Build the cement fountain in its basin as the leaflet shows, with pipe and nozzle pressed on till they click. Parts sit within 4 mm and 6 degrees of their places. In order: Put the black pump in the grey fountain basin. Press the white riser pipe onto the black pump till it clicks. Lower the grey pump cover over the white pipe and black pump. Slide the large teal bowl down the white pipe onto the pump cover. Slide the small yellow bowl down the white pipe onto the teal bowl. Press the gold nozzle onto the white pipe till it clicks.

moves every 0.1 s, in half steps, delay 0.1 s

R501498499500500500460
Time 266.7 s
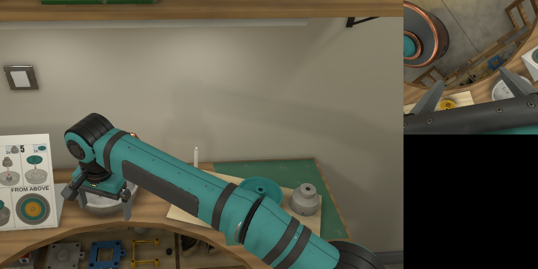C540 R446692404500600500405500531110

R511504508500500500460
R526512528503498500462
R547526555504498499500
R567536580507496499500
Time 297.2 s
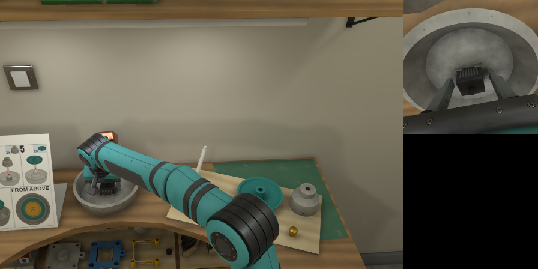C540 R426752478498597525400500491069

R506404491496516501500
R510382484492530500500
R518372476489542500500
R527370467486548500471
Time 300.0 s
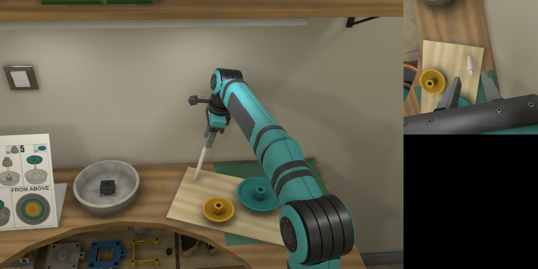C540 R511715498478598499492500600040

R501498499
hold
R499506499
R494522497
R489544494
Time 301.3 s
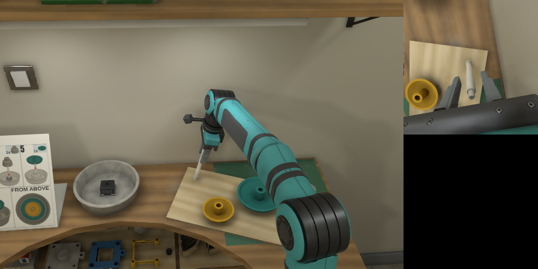C540 R507733498479598499492500600040

hold
R500496497500500500460
hold
hold
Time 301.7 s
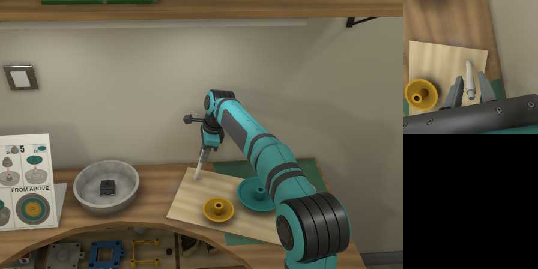C540 R506733498479598499492500600018

hold
hold
hold
R500470500501502499500
R493444496
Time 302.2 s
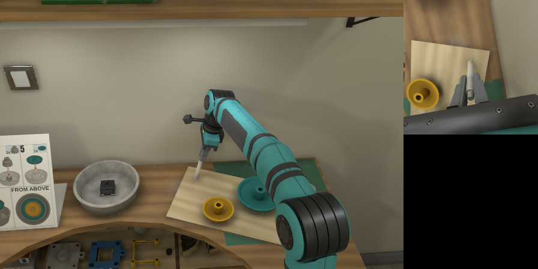C540 R506733498479598498492501600012

R463424489503502497500
R426424478503500494500
R392440469503500492500
R370458464501500490500
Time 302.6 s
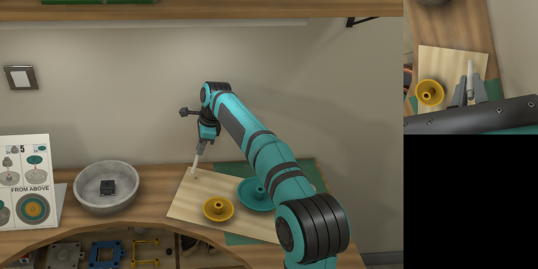C540 R502724497480598499493500600012

R361470461500500492500
R358474461500500492500
R358476461500498492500
R360476459501500493500
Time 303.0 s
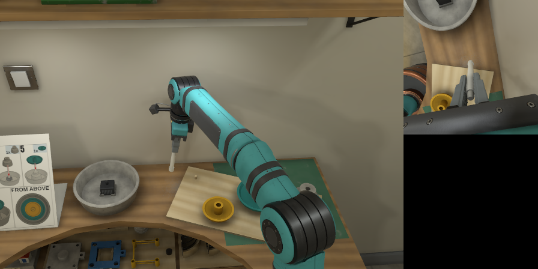C540 R481718492486599499493500600012

R360476459501500493500
R360478459501500493500
R358476461501500490500
R358478461501498490500
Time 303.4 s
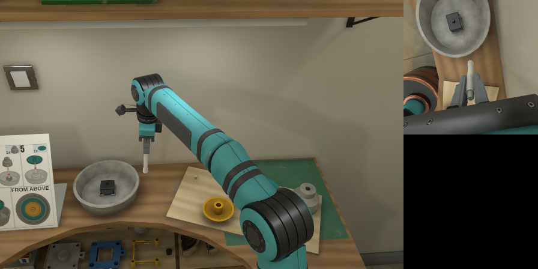C540 R458714486491600500493499600012

R358484461500500492500
R368496462501500493500
R397514471500500494500
R433526479
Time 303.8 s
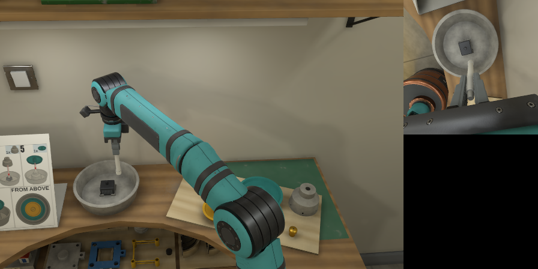C540 R435712481497600500493499600012

R469524489
R489514494500500500500
hold
hold
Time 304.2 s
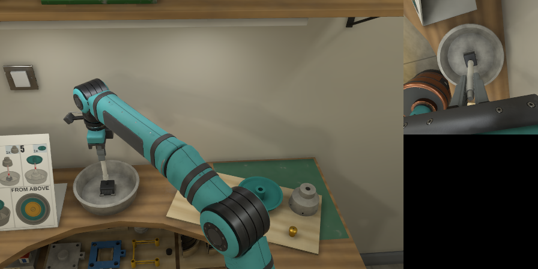C540 R426716479499600500492500600012

hold
hold
R503502497
R504508496
R504512496
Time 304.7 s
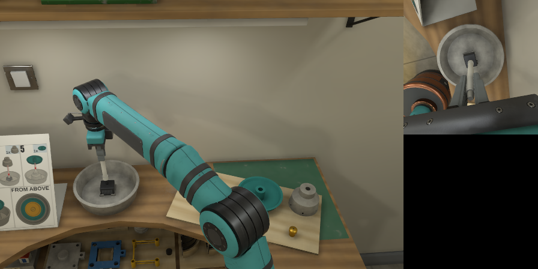C540 R426717479499600500492499600012

R503514497
R503516497
R503518497
R503520497
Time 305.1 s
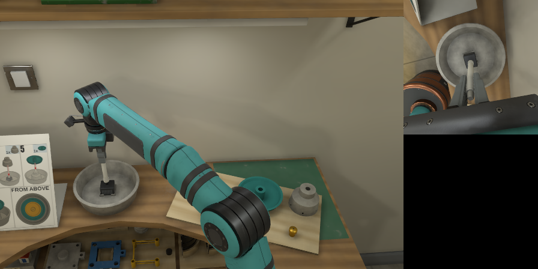C540 R426719479499600500492499600012

R500522497
R500526497
R500528497
R501532499
